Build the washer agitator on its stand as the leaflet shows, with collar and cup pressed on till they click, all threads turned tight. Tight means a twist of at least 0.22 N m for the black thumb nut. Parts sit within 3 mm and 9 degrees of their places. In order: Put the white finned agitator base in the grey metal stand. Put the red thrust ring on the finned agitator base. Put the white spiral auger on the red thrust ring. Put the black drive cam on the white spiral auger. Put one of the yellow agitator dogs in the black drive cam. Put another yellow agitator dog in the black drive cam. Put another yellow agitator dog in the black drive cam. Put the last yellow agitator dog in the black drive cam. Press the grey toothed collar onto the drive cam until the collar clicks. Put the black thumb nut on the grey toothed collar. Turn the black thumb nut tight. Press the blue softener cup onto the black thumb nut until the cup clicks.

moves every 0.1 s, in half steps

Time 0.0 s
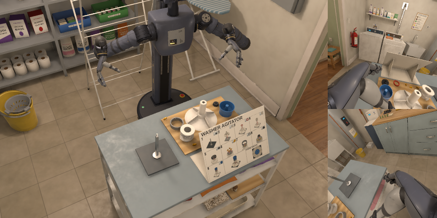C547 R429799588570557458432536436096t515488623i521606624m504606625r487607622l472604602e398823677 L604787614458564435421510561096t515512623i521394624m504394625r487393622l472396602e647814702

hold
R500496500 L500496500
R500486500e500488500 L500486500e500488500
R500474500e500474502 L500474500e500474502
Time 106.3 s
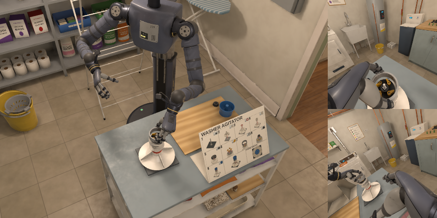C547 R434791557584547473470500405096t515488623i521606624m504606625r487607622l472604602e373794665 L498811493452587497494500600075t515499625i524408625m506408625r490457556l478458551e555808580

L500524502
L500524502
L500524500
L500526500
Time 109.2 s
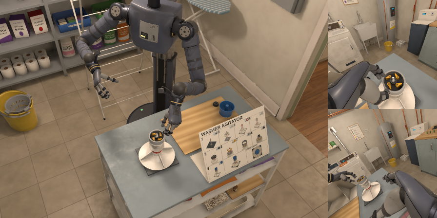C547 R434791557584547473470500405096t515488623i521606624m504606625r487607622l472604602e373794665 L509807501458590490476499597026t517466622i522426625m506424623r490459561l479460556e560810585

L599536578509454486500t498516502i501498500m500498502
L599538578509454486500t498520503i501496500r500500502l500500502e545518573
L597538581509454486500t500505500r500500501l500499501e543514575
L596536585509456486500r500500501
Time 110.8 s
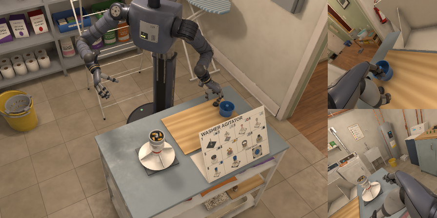C547 R434791557584547473470500405096t515488623i521606624m504606625r487607622l472604602e373794665 L584834582498600493401499514045t515483624i524423625m506422625r490459566l478461560e578805666

L554552577511472496500e482466563
L534570548510476498500e471494530
L515564524506482499500e477508507
L505546507504490499500
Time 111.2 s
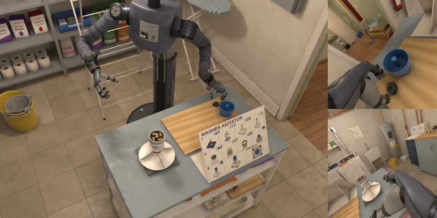C547 R434791557584547473470500405096t515488623i521606624m504606625r487607622l472604602e373794665 L592847594500600499400500496045t515483624i524423625m506422625r490459566l478461560e574801675

L500524500502496500500
L500508500
hold
hold
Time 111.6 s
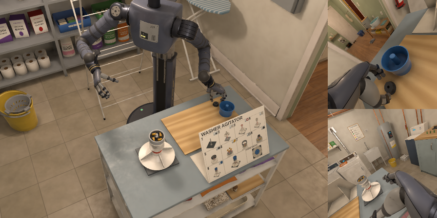C547 R434791557584547473470500405096t515488623i521606624m504606625r487607622l472604602e373794665 L593850595500600500400500494045t515483624i524423625m506422625r490459566l478461560e573802674

L498512498
L496524499500498500500
L496528499e502500498
L498526500t500496500i500504500m500504500e514494497
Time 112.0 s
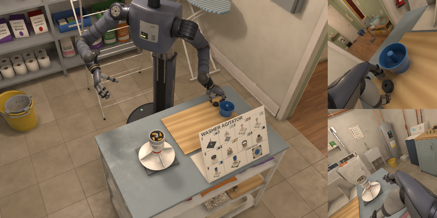C547 R434791557584547473470500405096t515488623i521606624m504606625r487607622l472604602e373794665 L592854594500600500400500494045t515483624i524423625m506422625r490459566l478461560e572803674

L502518500t500495500m500505500e518492498
L502510500i500504500m500505500e516492499
Lt500496500i500504500m500505500e512494500
Lt500497500i500504500m500505500
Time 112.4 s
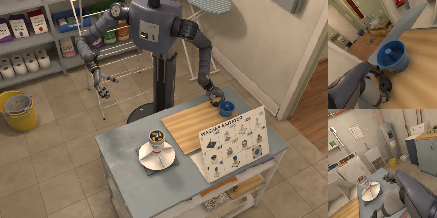C547 R434791557584547473470500405096t515488623i521606624m504606625r487607622l472604602e373794665 L592857594500600500400500494035t515478624i524428625m506428625r490459566l478461560e575801673

Lt500497500i500504500m500505500
Lt500496500i500504500m500505500
Lt500501500i500504500m501500500
Lt500499500i500499500m500501499
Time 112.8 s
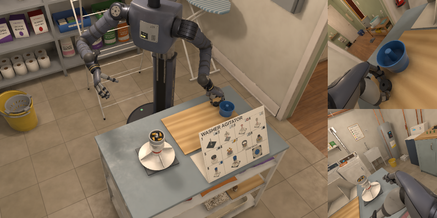C547 R434791557584547473470500405096t515488623i521606624m504606625r487607622l472604602e373794665 L592857594500600500400500494031t515478625i524432625m506432626r490459566l478461560e575801673

Lt500490498i499502499m500505498r500500499l500500499
Lt501482496i499506498m500508497r500500497l501500497e526488495
Lt501481495i499509498m500509497e551474490
Lt501482495i499509498m500510497r500500497l501500497e558468484
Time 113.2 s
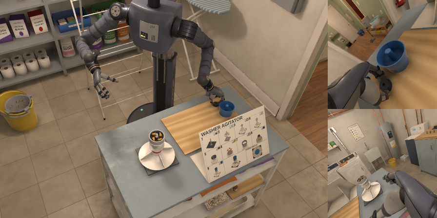C547 R434791557584547473470500405096t515488623i521606624m504606625r487607622l472604602e373794665 L592857594501600500400501494028t515475624i524432625m506432625r490460564l479460558e581799672

Lt501482495i499509498m499511496r500500497l500500498e558466482
L500492500t501481495l500500498e549470482
L498470500i499509498r500500497l500500498e533476491
L493444493500502500500l500499498e519486494
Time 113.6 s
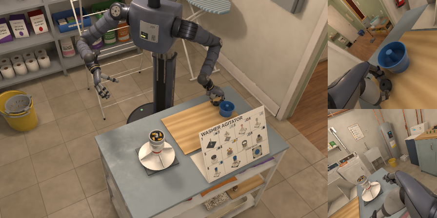C547 R434791557584547473470500405096t515488623i521606624m504606625r487607622l472604602e373794665 L592854594500600500400500494028t515475624i524432625m506432625r490460560l479460555e591792669

L482418479500506500500t502480494i499510497m500511496r500499497l500499498e518498480
L474418471500506500500l500499498e518508466
L473446469500506500500e514516458
L474476471r499499498l500499498e517512454
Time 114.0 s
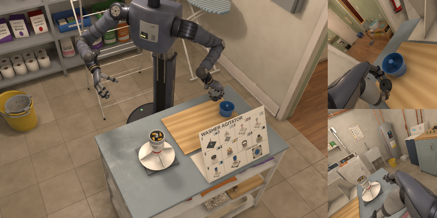C547 R434791557584547473470500405096t515488623i521606624m504606625r487607622l472604602e373794665 L588840590500600500400500497027t515475624i524433625m506433625r490459558l479459553e594793662

L476486470500504502500e557476430
L476486470500506502500e598428395
L474488472e594416379
L474488472502504500500e565430385
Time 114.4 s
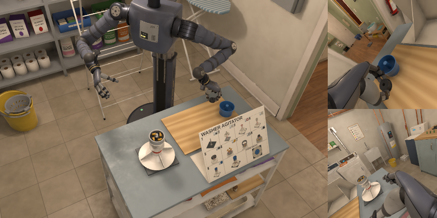C547 R434791557584547473470500405096t515488623i521606624m504606625r487607622l472604602e373794665 L582836583500600499400500501027t515475624i524433625m506433625r490458556l478458551e610783642

L464484462500506502500e544436371
L449478449500508502500e526434342
L441472438502510502500e504440336
L452474444502508500500e489456374
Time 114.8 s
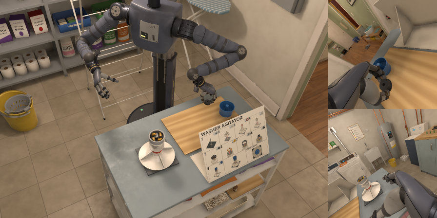C547 R434791557584547473470500405096t515488623i521606624m504606625r487607622l472604602e373794665 L572832573500600500400500507027t515475624i524433625m506433625r490458556l478458551e615769610

L465482458500506500500e486472417
L469486469500506502500e486480440
L472486473500506502500e486482448
L472486471500504502500e484482450
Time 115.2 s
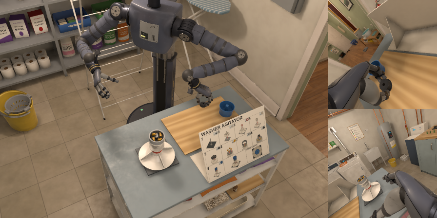C547 R434791557584547473470500405096t515488623i521606624m504606625r487607622l472604602e373794665 L566828566501600500401501511027t515475624i524433625m506433625r490458556l478458551e611765595

L471488469500504502500e482482453
L471486469500506500500e481486455
L473486469500506500500e479486457
L474486471e480484459
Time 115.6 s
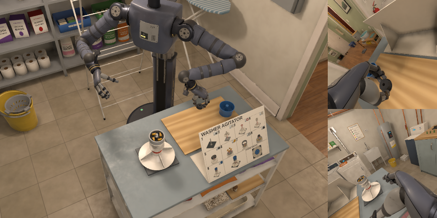C547 R434791557584547473470500405096t515488623i521606624m504606625r487607622l472604602e373794665 L560826559501600500401501514027t515475624i524432625m506433625r490458556l478458551e607762585

L474486471498504502500e478480462
L471486469500506502500e479484463
L471486469500506500500e477492466
L469486467500506500500e475490464
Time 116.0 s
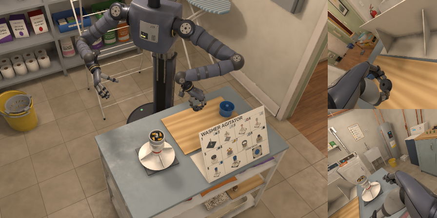C547 R434791557584547473470500405096t515488623i521606624m504606625r487607622l472604602e373794665 L553822552500600500402500518027t515475624i524432625m506433625r490458556l478458551e602759577

L456480454500508500500e462482450
L445472439498510500500e450480443
L435466427498512500500e441480440
L424464417500512500500e433478438
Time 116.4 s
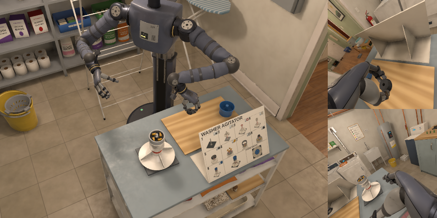C547 R434791557584547473470500405096t515488623i521606624m504606625r487607622l472604602e373794665 L544818542500600500403500524027t515475624i524432625m506433625r490458556l478458551e592755566

L417460408500514500500e422476438
L414458407500516500500e417472443
L415458409500516500500e414450448
L415460409498516500500e409432451
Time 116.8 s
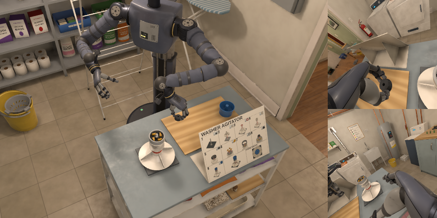C547 R434791557584547473470500405096t515488623i521606624m504606625r487607622l472604602e373794665 L523809520501600501407500536027t515475624i524432625m506433625r490458556l478458551e574748553

L414458407498514500500e403434462
L414456405498514500500e405454472
L419466410498516502500e406478478
L430486422498516502500
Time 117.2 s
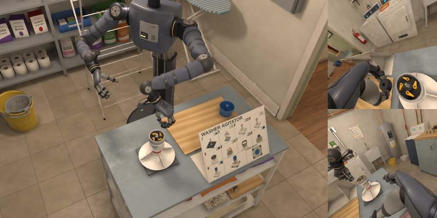C547 R434791557584547473470500405096t515488623i521606624m504606625r487607622l472604602e373794665 L507801502501600500410500544027t515475624i524432625m506433625r490458556l478458551e553737547

L448506443498512500500
L474526471498508500500
L492532491498506500500
L502522502
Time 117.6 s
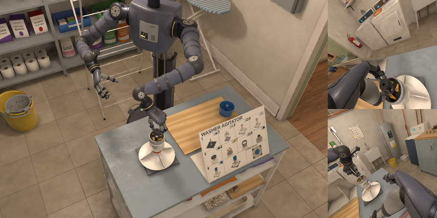C547 R434791557584547473470500405096t515488623i521606624m504606625r487607622l472604602e373794665 L497803492501600500414500552027t515475624i524432625m506433625r490458556l478458551e544740545

hold
L500502502
hold
L498504502502500500500
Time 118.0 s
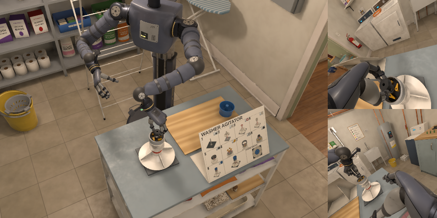C547 R434791557584547473470500405096t515488623i521606624m504606625r487607622l472604602e373794665 L498804492500600500415501552027t515475624i524432625m506433625r490458556l478458551e544740545

L497508505502500498500
L497512505502500498500
L497514505502500498500
L498514502502500498500
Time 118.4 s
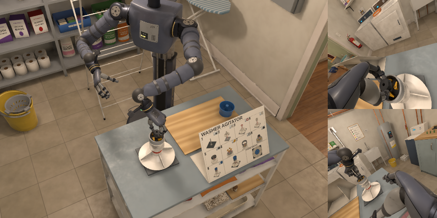C547 R434791557584547473470500405096t515488623i521606624m504606625r487607622l472604602e373794665 L497807493502600501415501552027t515475624i524432625m506433625r490458556l478458551e542742545

L500514502
L498516502
L498516500
L498512500500508500500
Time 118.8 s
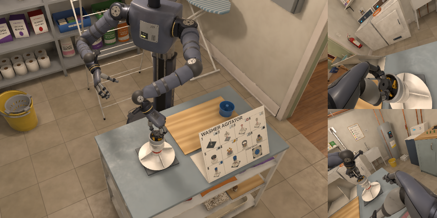C547 R434791557584547473470500405096t515488623i521606624m504606625r487607622l472604602e373794665 L497810493503600501415502552027t516474624i524432625m506432625r490458556l478458551e542743545

L498506502500528500500e524492499
L498504500500554502500t502481495i498511497r500499500
L498504500500582502500
L498506500500600502500e591484517
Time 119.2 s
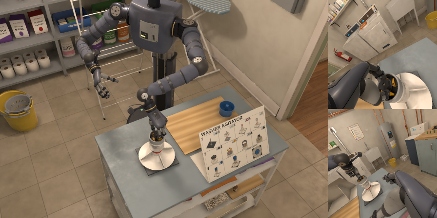C547 R434791557584547473470500405096t515488623i521606624m504606625r487607622l472604602e373794665 L497810493503600500439502580027t516474624i524432625m505432625r490458556l478458551e551741546

L498506500500606502500
L498504500502606502500
L496506501502606500500e579494529
L496504501500602502500
